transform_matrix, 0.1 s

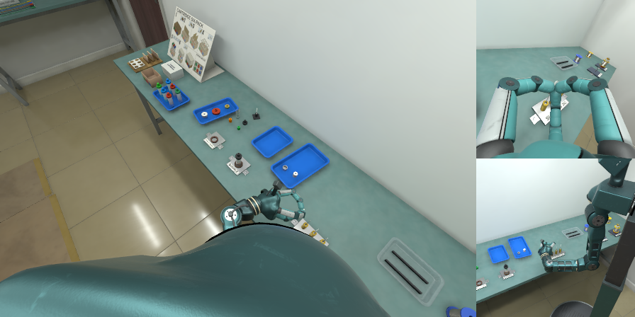R 379 -104 157, 18 -97 -16, -97 -15 -18, 2, tips 0 -11 136, 7 4 137, -7 4 137. Base. Camera 96 24 816, 51 19 -84, 34 -94 0
matrix: -0.152 -0.972 0.179 0.379 -0.185 -0.150 -0.971 -0.104 0.971 -0.181 -0.157 0.157; gripper: 0.002; thumb: 0.000 -0.011 0.136; index: 0.007 0.004 0.137; middle: -0.007 0.004 0.137
base: 0.000 0.000 0.000

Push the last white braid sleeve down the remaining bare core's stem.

matrix: -0.060 -0.983 0.173 0.373 -0.072 -0.169 -0.983 -0.118 0.996 -0.071 -0.060 0.145; gripper: 0.000; thumb: 0.000 0.000 0.130; index: -0.004 -0.002 0.126; middle: 0.005 -0.003 0.126
